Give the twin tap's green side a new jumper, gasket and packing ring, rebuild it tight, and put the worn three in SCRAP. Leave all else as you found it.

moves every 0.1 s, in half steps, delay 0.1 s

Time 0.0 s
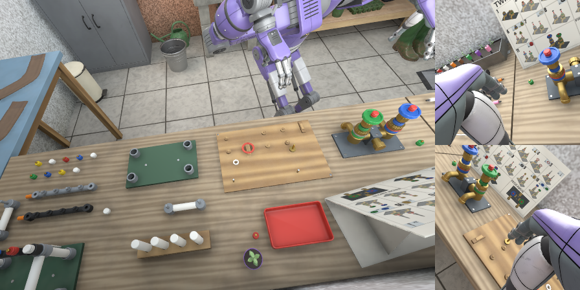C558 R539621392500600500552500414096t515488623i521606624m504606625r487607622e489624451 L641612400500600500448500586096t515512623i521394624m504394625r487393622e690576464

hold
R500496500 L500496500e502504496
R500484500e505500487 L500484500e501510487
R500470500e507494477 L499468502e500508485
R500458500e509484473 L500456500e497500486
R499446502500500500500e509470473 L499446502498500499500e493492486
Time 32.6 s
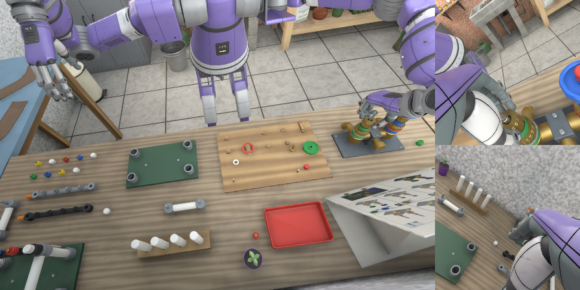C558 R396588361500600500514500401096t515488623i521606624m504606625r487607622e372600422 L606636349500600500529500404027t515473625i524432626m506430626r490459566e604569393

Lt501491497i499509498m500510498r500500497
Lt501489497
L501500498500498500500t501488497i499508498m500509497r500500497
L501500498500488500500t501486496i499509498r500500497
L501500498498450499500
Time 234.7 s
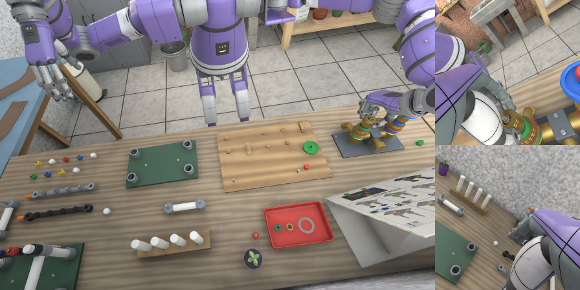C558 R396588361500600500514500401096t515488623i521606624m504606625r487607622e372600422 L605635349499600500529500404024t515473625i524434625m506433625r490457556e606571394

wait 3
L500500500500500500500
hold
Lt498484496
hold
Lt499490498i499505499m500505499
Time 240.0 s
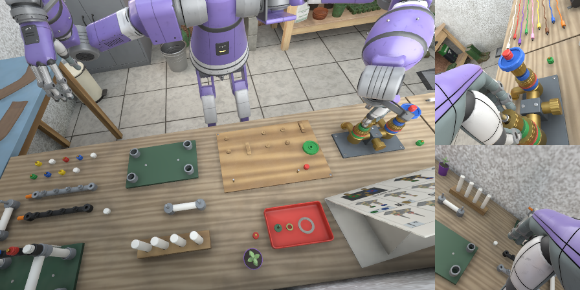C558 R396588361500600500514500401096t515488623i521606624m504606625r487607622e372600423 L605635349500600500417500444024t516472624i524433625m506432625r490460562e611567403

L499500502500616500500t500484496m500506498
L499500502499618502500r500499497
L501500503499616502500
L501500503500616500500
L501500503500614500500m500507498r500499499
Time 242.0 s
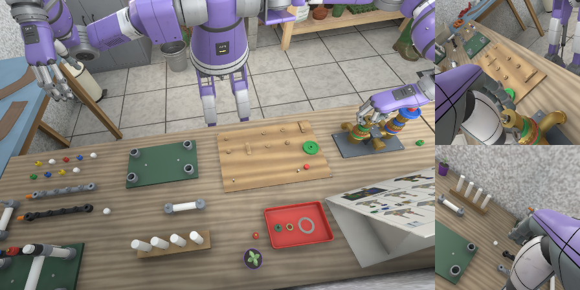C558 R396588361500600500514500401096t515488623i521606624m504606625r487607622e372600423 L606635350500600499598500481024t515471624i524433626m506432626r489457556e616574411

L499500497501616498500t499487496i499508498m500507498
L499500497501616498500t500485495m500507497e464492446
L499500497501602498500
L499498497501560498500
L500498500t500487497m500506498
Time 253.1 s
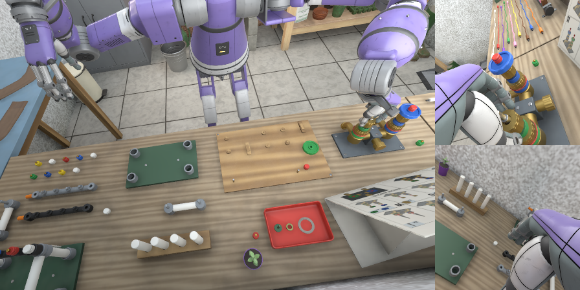C558 R396588361500600500514500401096t515488623i521606624m504606625r487607622e372600422 L605636349500600500407500463034t515478624i524428625m506428626r490460566e613571405

Lt500495500i500504500m500506499
Lm500505500
L500500500500502500500t500496500i500504500m500504500
L500500500500504500500t500501500i500504500m500499500
L500500500500508500500i500504500
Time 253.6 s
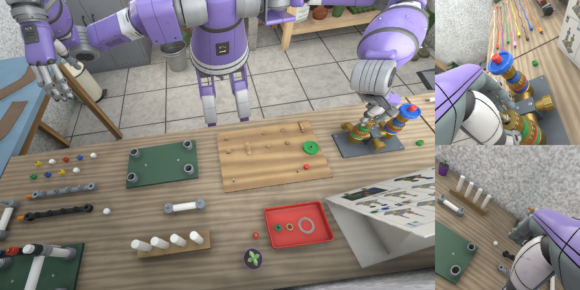C558 R396588361500600500514500401096t515488623i521606624m504606625r487607622e372600422 L605636349500600500407500464027t515475624i524432625m506432626r490460566e613571405

L498500499500524500500t501489497i499504499m500506498r500500499
L497500501500544500500t502479494i498508497m500511496r500500497e514496529
L499500502500570500500t501481495m500510497
L499500502500588500500t501480494i499510497m500511496r500500497
L499500502500598500500r500500497
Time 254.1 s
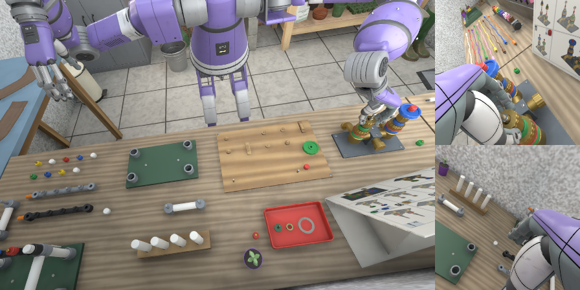C558 R396588361500600500514500401096t515488623i521606624m504606625r487607622e372600422 L605636349500600500400500501024t516472624i523433625m506433625r490460563e616571411

L499500502500600500500t500477493i499511497m500512496r500500497
L499500502500600500500t501474491i498512496m499513495r500500497
L501500503500600500500t501472489i498514496m499515494r500499497
L501500503500604500500r500499497
L501500503499600502500
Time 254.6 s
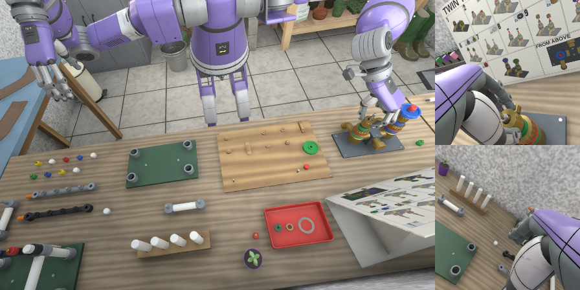C558 R396588361501600500514500401096t515488623i521606624m504606625r487607622e372600422 L605636350500600501437500578023t516471624i524434625m505433625r490459558e622578435

L502500501499598502500t500473490r500499498
L502500501499596502500
L502500501500592500500
L502500501500588500500r500499500
L502500501500584500500
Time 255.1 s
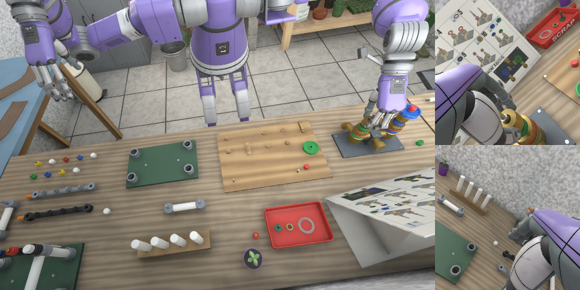C558 R396588361500600500514500401096t515488623i521606624m504606625r487607622e372600422 L605636350501600500516500599022t516471624i524434625m505433625r490458556e622582447

L502500501501572503500
L502500501502562501500
L503500499500558500500t500474490i497513496e501484460
L500500500500558500500
Re499500502 L503500499502558501500e497478449
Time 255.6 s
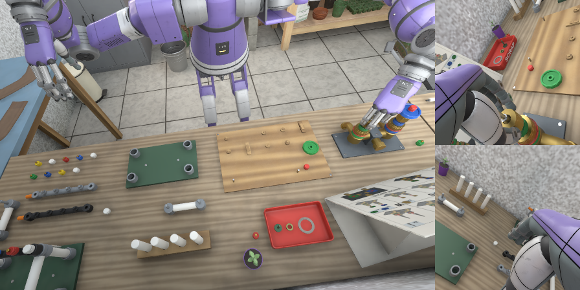C558 R396588361500600500514500401096t515488623i521606624m504606625r487607622e372600422 L605636350500600499568500573023t516471624i524434625m505433625r490457556e622580440

L503500499502558501500
L503500499501558498500
L501500498501558498500
L501500498503560499500t499474490i498514495
L501500498502560501500
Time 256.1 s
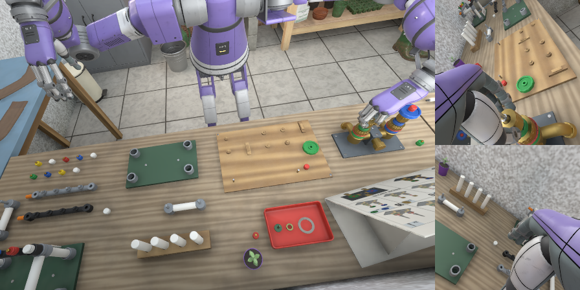C558 R396588361500600500514500401096t515488623i521606624m504606625r487607622e372600423 L606636350500600499595500531023t516471624i523433625m505433625r490457556e620576427

L501500498502558501500e482490439
L501500498501558498500
L501500498501558498500
L500500500503550499500t498474490m501515494
L500500500503538499500
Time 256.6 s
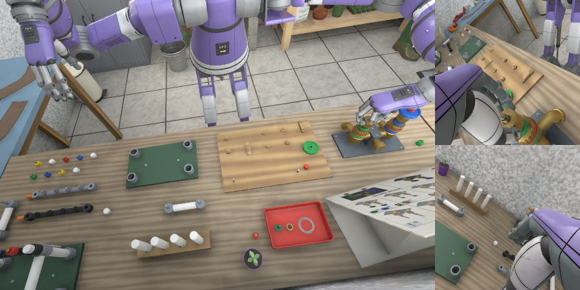C558 R396588361500600500514500401096t515488623i521606624m504606625r487607622e372600423 L606636350500600499598500481022t517471624i523433625m505433625r490457556e616575412

L500500500503526499500
L500500500500522500500e490494477
L500500500500520500500t496474490i499514496
L500500500500500500500
hold
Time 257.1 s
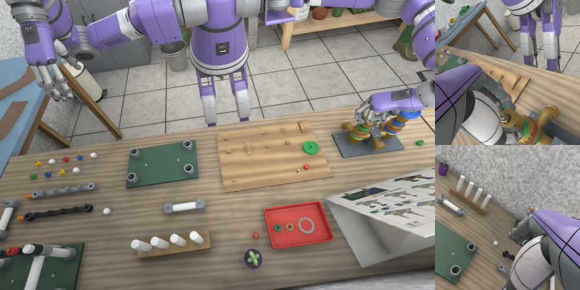C558 R396588361500600500514500401096t515488623i521606624m504606625r487607622e372600423 L606636349500600499592500461022t517471624i524434625m506433625r490457556e613574406

hold
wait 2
Lt496476491i498512496m500514494
L500500500501500498500t498489497i499505499m500506498
Lt500501500i500499500m500500501
L500496500t500501500m500499500
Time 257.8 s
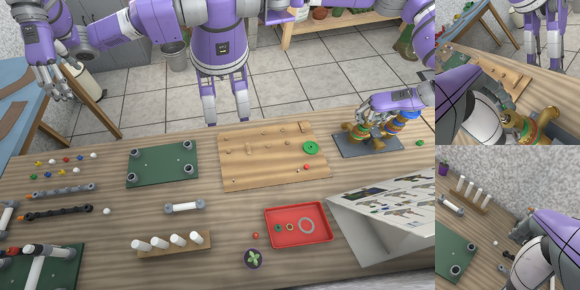C558 R396588361500600500514500401096t515488623i521606624m504606625r487607622e372600423 L606636349500600500594500466024t516472624i524433625m506433625r490457556e614574407

L500480500t500501500i500499500m500498500
L500460500t500501500i500498500m500498499
L500442500t500503500i500496500m500497500
L500436500t499510500i500490500m500491500r500502504
L498432499500498500500t499515500i500486500m500487500r500501505
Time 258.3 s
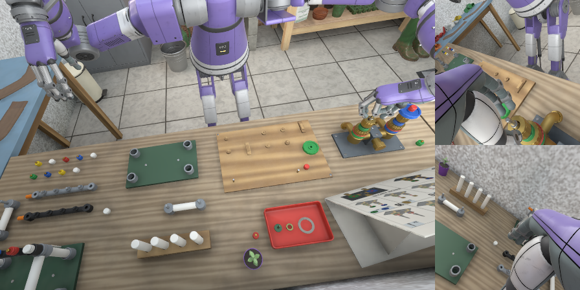C558 R396588361500600500514500401096t515488623i521606624m504606625r487607622e372600423 L606627349500600500594500466032t516475624i525429625m506428625r490457556e614572407

L492436499502488501500t499515500i499487500m500487500r500501505
L468462498500452500500r500501506
L444496494500416500500m500497500e528504579
L429524495500392500500e533518600
L425540493499386502500r500500501e525524597
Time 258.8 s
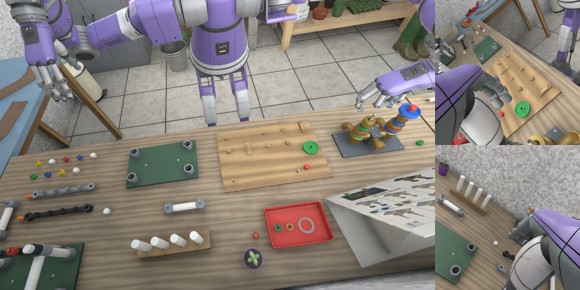C558 R396588361500600500514500401096t515488623i521606624m504606625r487607622e372600423 L598618348501600500600499505062t515492624i524414625m506414625r490460565e617569416

L427548494499394502500
L432542492497402501500
L438540492497410501500
L444536494497418503500
L448534496497426503500
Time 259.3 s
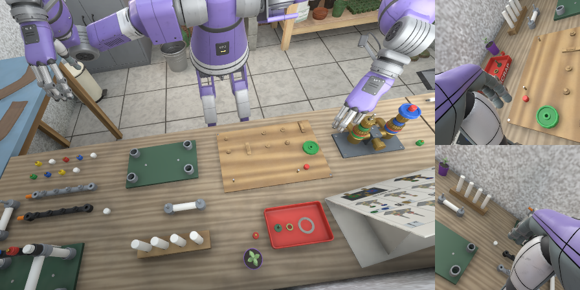C558 R396588361500600500514500401096t515488623i521606624m504606625r487607622e372600423 L581629347501600501560498580063t515492624i524414625m506414625r490460566e621575433

L450538497497428501500
Re501500498 L450554495497430501500e495506459
L457568493497440501500
L474574496499462502500
L493570497
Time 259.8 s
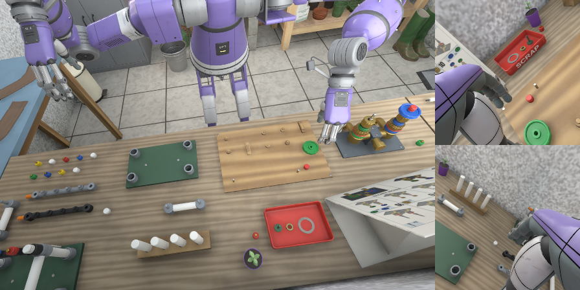C558 R396588361500600500514500401096t515488623i521606624m504606625r487607622e372600422 L570642346500600500508500600063t515492624i524414625m506414625r490460566e621576427

L501568498
L502568501
L500560500
L500552500
L500540500
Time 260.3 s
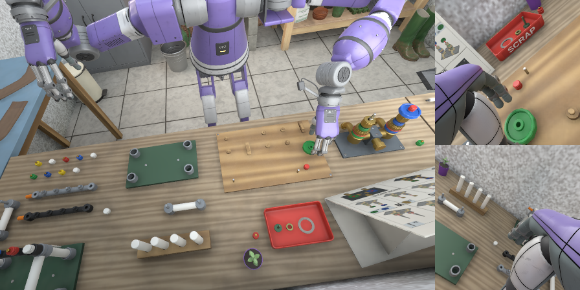C558 R396588361500600500514500401096t515488623i521606624m504606625r487607622e372600422 L569658345500600501505499600063t515492624i524414625m506414625r490460566e619581421

L500528500
L500514500
hold
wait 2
L499500497498500499500
hold
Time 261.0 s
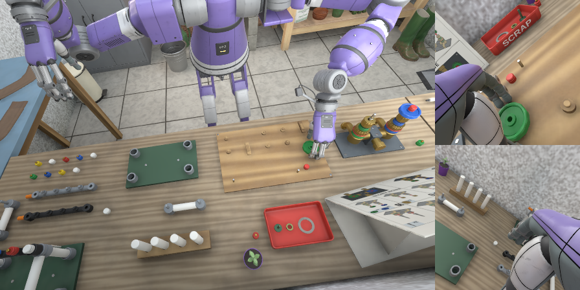C558 R396588361500600500514500401096t515488623i521606624m504606625r487607622e372600422 L569663345500600501505499600063t515492624i524414625m506414625r490460566e619583419

L499500497
hold
hold
Lt500493500i500506500m500506500
Lt500489500i500511500m500511500
Lt500495500i500502500m500502500
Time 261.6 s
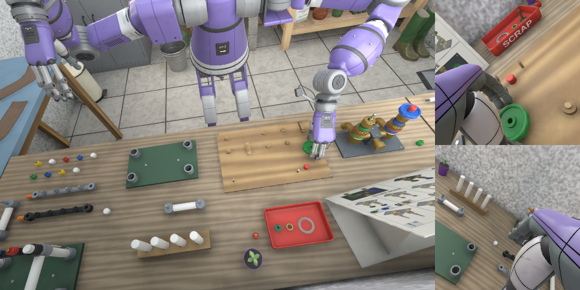C558 R396588361500600500514500401096t515488623i521606624m504606625r487607622e372600422 L569663345500600500505500600056t515489624i524418625m506418625r490460566e619584418

Li500501500m500501500
Lt500498500i500502500m500502499
Lt501493500i500506500m500506499r500500498
Lt501488499i500507500m500507499r500500497
Lt501487498i499506499r500500497
L500490500t501486498i499507499m500507499r500500497
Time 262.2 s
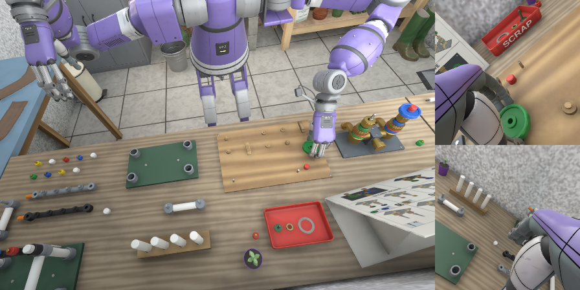C558 R396588361500600500514500401096t515488623i521606624m504606625r487607622e372600422 L569663345500600500505500600047t515485624i524422626m506423625r490460564e619583418

L500472500r500500497e502484505
L504448500i499508499r500500497
L514432503r500499497
L531422504
L545424506
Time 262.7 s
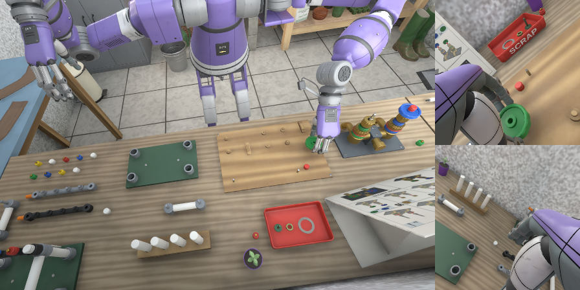C558 R396588361500600500514500401096t515488623i521606624m504606625r487607622e372600422 L570654345500600500505500600046t515484624i524422625m506423625r490459559e620580422

L558420506t500487498r500499498
L566418508
L568416508
L570416509r500499499
L570416509
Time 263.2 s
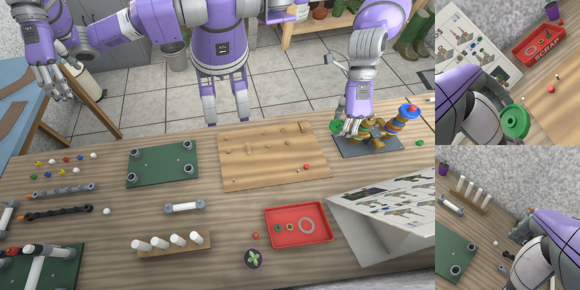C558 R396588361500600500514500401096t515488623i521606624m504606625r487607622e372600422 L584634347500600499505501600046t515484624i524422625m506423625r490458556e622579437

L570414509
L568426508
L566444508
L550482505
L527524502
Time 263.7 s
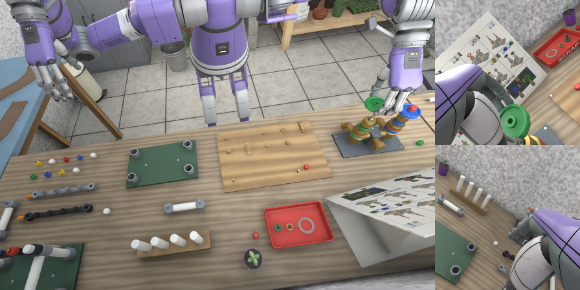C558 R396588361500600500514500401096t515488623i521606624m504606625r487607622e372600422 L602615349500600499505501600046t515484624i524422625m506423625r490457556e622580445

L508552501
L500554500
L500534500
L500516500
hold
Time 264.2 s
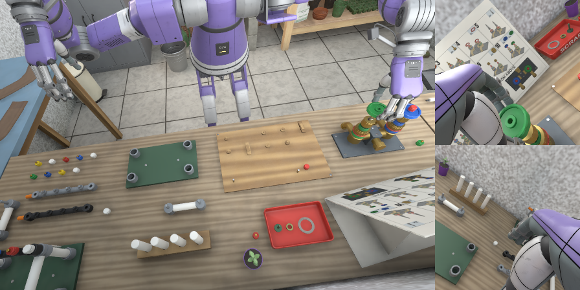C558 R396588361500600500514500401096t515488623i521606624m504606625r487607622e372600422 L605623350500600500505500600046t515484624i524422625m506423625r490457556e622581447

hold
hold
L500502500
L501506498
L501510498
L501512498
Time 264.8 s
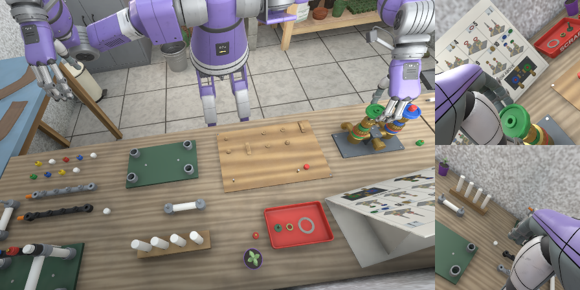C558 R396588361500600500514500401096t515488623i521606624m504606625r487607622e372600422 L605625349500600500505500600046t515484624i524422625m506423625r490457556e622581447

L500512500
L500512500
L500512500
L500512500
L500512500
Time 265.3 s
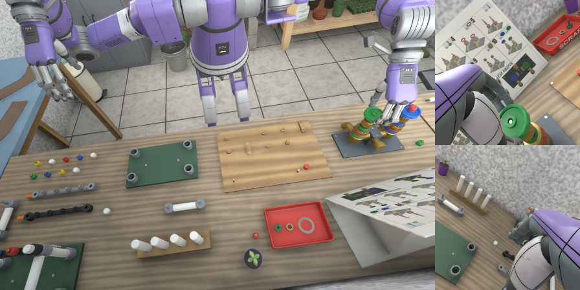C558 R396588361500600500514500401096t515488623i521606624m504606625r487607622e372600422 L605628349500600500505500600046t515484624i524422625m506423625r490457556e622582447

L500512500
L500510500
hold
hold
hold
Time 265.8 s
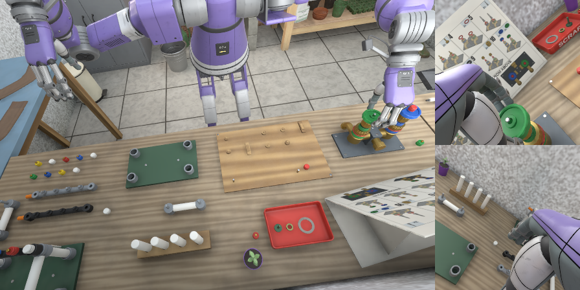C558 R396588361500600500514500401096t515488623i521606624m504606625r487607622e372600422 L605630349500600500505500600046t515484624i524422625m506423625r490457556e622582447

L500500500500498500500t501493499i500504499m500503499
Lt501500500i500501500m500501500
Lt500501500i500499500m500499500
L500496500t500501500i500498500m500498500
L500482500t500501500i500497500m500497500
L500462500t500502500i500497500m500497500
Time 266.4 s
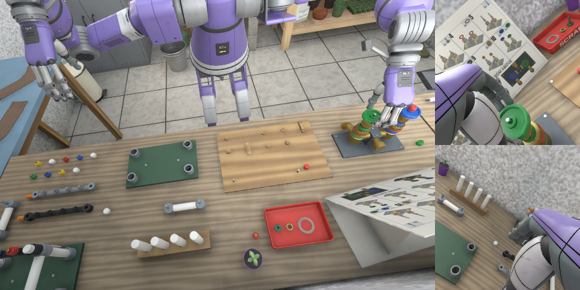C558 R396588361500600500514500401096t515488623i521606624m504606625r487607622e372600422 L605630349500600500504500600050t515487624i524421625m506422625r490457556e622582447

L498444499t500504500i500497500m500496500r500501504
L491438496t500503500r500503506
L466468482r500503507
L441510469i500499500r500501505
L426548463498502499500r500500504e501484451
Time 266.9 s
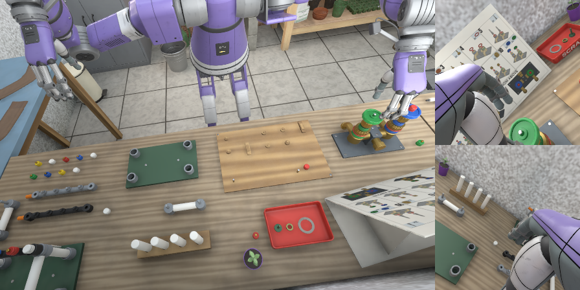C558 R396588361500600500514500401096t515488623i521606624m504606625r487607622e372600422 L603618348500600499504501600057t515490624i524417625m506417625r490460562e622580444

Re499498502 L426566463e498482447
L425574463496500500500
L426574463r500500501
L424574465497500501500
L426576463
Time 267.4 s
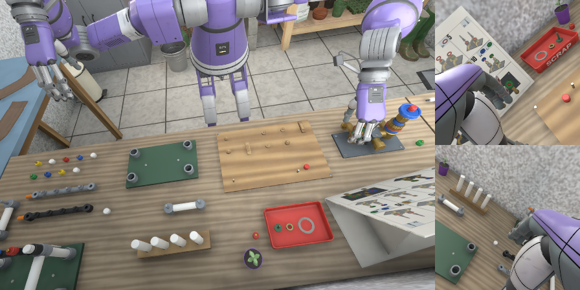C558 R396588361500600500514500401096t515488623i521606624m504606625r487607622e372600423 L584634338500600498504502600058t515490624i524417625m506417625r490460566e621576429

L429574462497500501500
L428574464496500500500
L435564469e470520425
L450554475e474518442
L467546485e480518459
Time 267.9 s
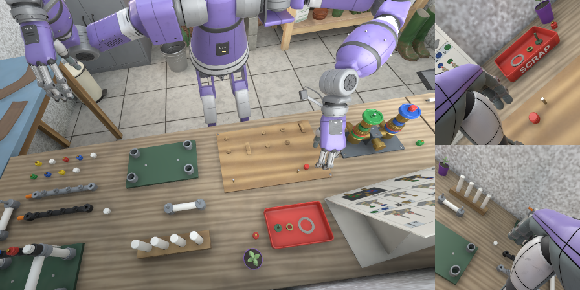C558 R396588361500600500514500401096t515488623i521606624m504606625r487607622e372600423 L566653329500600496504504600058t515490624i524417625m506417625r490460566e615579408

L483546493e486522475
L495534496e494518489
L501526498e496512494
L500514500
hold
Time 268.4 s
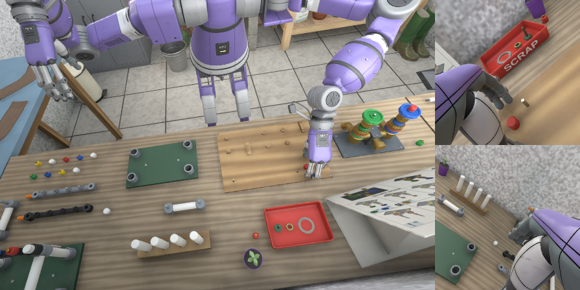C558 R396588361500600500514500401096t515488623i521606624m504606625r487607622e372600423 L561663327500600496504504600058t515490624i524417625m506417625r490460566e611583401

hold
hold
Lt500494500i500506500m500506500
Lt500488500i500511500m500511500
Lt500488500i500512500m500512500
Lt500489500i500512500m500512500
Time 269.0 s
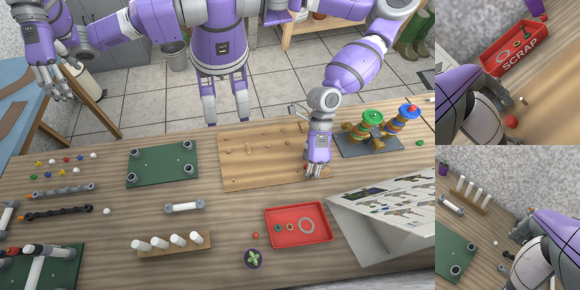C558 R396588361500600500514500401096t515488623i521606624m504606625r487607622e372600423 L561663327500600496504504600042t515482624i524425625m506425625r490460566e611583401

Lt500490500i500512500m500512500
Lt500490500i500512500m500512500
Lt500489500i500505500m500506500
Lt500496500i500505500m500505500
Lt500500499i500502500m500501500
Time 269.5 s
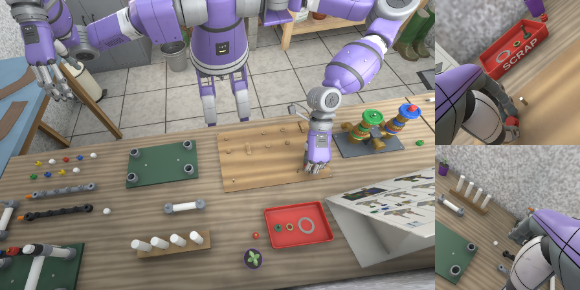C558 R396588361500600500514500401096t515488623i521606624m504606625r487607622e372600423 L561663327500600496504504600012t515467625i524440626m506440626r490460566e611583401

Lt500497498i499503499m500504498r500500499
Lt501491497i499503498m500505497r500500497
Lt501490498i499503499
L504492502t501491498r500500497
L509476504i499504499r500500497
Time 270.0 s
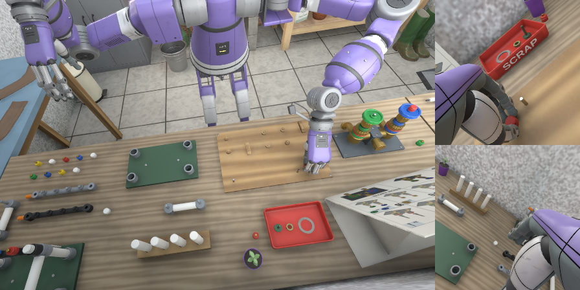C558 R396588361500600500514500401096t515488623i521606624m504606625r487607622e372600423 L561663327500600496504504600009t515466624i524441625m506442625r490460563e611583401

L523456512r500500497
L541442521r500500497
L559432531
L567422536r500499497
L573416538
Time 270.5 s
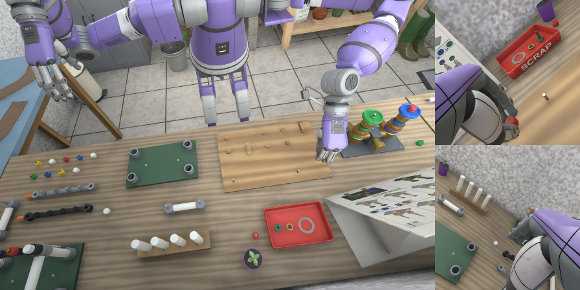C558 R396588361500600500514500401096t515488623i521606624m504606625r487607622e372600423 L571650332500600496504504600009t515466624i524441625m506442625r490460559e616579411

L575414539
L575416539r500499499
L577414540
L575414537
L575412537t500492498r500499499
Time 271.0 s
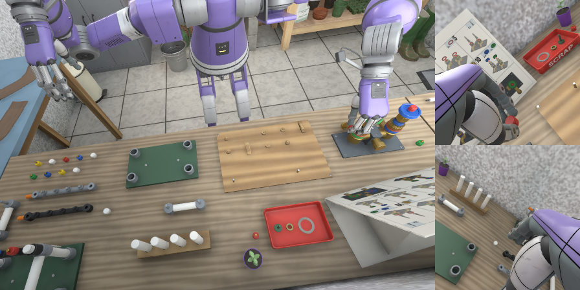C558 R396588361501600500514500401096t515488623i521606624m504606625r487607622e372600423 L590628342500600495504505600009t515466624i524441625m506442625r490458557e622578435

L572436536
L564478533
L550514525
L523534512
L506534502
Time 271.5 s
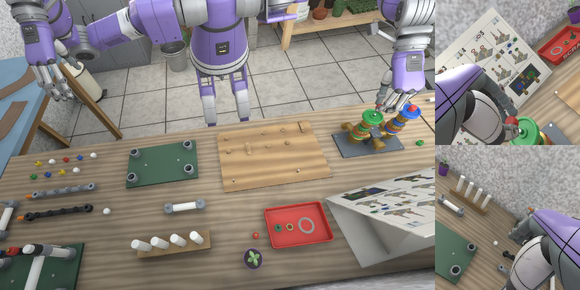C558 R396588361500600500514500401096t515488623i521606624m504606625r487607622e372600423 L605620350500600495504505600009t515466624i523442625m506442625r490457556e621581448

L498520499
hold
hold
hold
L501506498
L501510498
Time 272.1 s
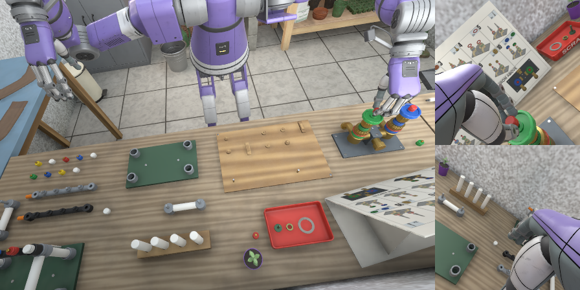C558 R396588361500600500514500401096t515488623i521606624m504606625r487607622e372600423 L605624350500600496504504600009t515466624i523442625m506442625r490457556e621582449

L501512498
L501510498
L500508500
hold
hold
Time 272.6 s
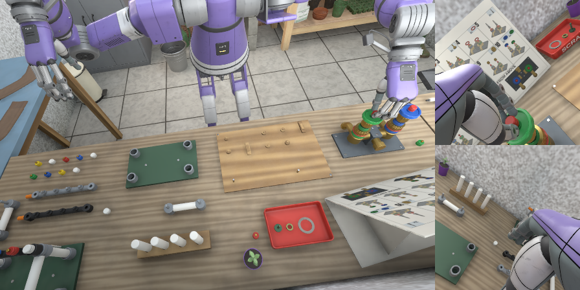C558 R396588361500600500514500401096t515488623i521606624m504606625r487607622e372600423 L605626350500600496504504600009t515466624i523442625m506442625r490457556e621582449

hold
Lt500496499i500502500m500502500
Lt500499500i500501500m500501500
Lt500501500i500499500m500499500
L500496500t500502500i500498500m500498500
L501488498504500502500t500502500i500497500
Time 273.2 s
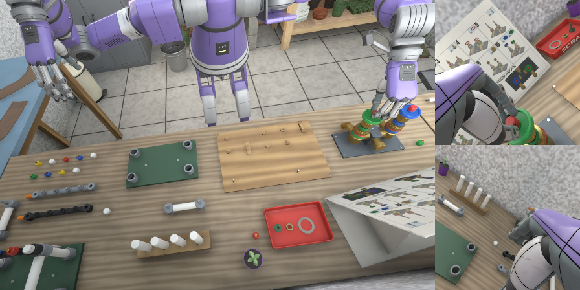C558 R396588361500600500514500401096t515488623i521606624m504606625r487607622e372600423 L605626350500600496504504600012t515468624i524441626m506441626r490457556e621582449

L500480496506500500500t500503500i500497500m500497500
L499480487507500499500i500496500m500496500r500501502
L498488478r500501505
L498498473m500498500r500503506
L498508478r500502506
